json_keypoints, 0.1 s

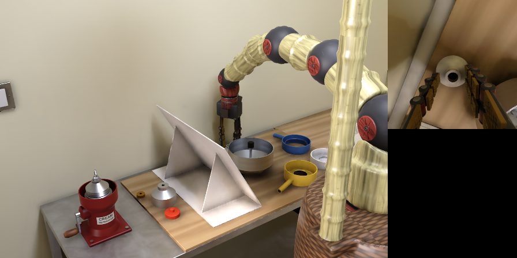R 832 -54 834, -1 0 -100, -81 -59 0, 46. Camera -569 737 1656, 82 -37 -43, -43 -90 -3
{"arm": {"points": [832.4, -53.7, 954.4, 858.3, -34.2, 834.2, 804.8, -73.0, 834.6]}}

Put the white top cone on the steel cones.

{"arm": {"points": [832.2, -53.2, 951.7, 858.6, -33.9, 831.6, 805.0, -72.6, 831.8]}}
